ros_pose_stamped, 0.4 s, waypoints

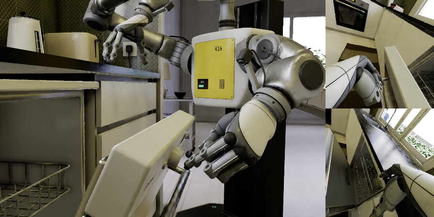R 487 18 913, 0 0 -100, 100 0 0, 104, tips 9 -10 133, 25 112 135, 7 113 135, -11 113 131. L 632 506 709, 45 -66 -60, -67 -69 27, 0, tips 23 -48 87, 19 -51 134, 6 -47 80, -11 -44 72. Camera 961 905 836, -56 -83 -7, -83 56 0
right_pose: {position: {x: 0.4870, y: 0.0183, z: 0.9127}, orientation: {x: -0.707, y: -0.708, z: 0.001, w: 0.000}}
right_gripper: {position: 0.1037}
right_thumb: {thumb_x: 0.0088, thumb_y: -0.0099, thumb_z: 0.1331}
right_index: {index_x: 0.0249, index_y: 0.1122, index_z: 0.1349}
right_middle: {middle_x: 0.0065, middle_y: 0.1127, middle_z: 0.1354}
right_ring: {ring_x: -0.0114, ring_y: 0.1131, ring_z: 0.1314}
left_pose: {position: {x: 0.6322, y: 0.5058, z: 0.7090}, orientation: {x: 0.850, y: -0.277, z: 0.353, w: 0.275}}
left_gripper: {position: 0.0000}
left_thumb: {thumb_x: 0.0226, thumb_y: -0.0480, thumb_z: 0.0866}
left_index: {index_x: 0.0186, index_y: -0.0514, index_z: 0.1343}
left_middle: {middle_x: 0.0063, middle_y: -0.0471, middle_z: 0.0802}
left_ring: {ring_x: -0.0109, ring_y: -0.0436, ring_z: 0.0715}

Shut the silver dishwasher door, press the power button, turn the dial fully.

right_pose: {position: {x: 0.4869, y: 0.0183, z: 0.9127}, orientation: {x: -0.707, y: -0.708, z: 0.001, w: 0.000}}
left_pose: {position: {x: 0.6577, y: 0.4952, z: 0.6875}, orientation: {x: 0.833, y: -0.149, z: 0.422, w: 0.326}}
left_thumb: {thumb_x: 0.0227, thumb_y: -0.0479, thumb_z: 0.0866}
left_index: {index_x: 0.0182, index_y: -0.0513, index_z: 0.1342}
left_middle: {middle_x: 0.0063, middle_y: -0.0469, middle_z: 0.0807}
left_ring: {ring_x: -0.0109, ring_y: -0.0437, ring_z: 0.0714}
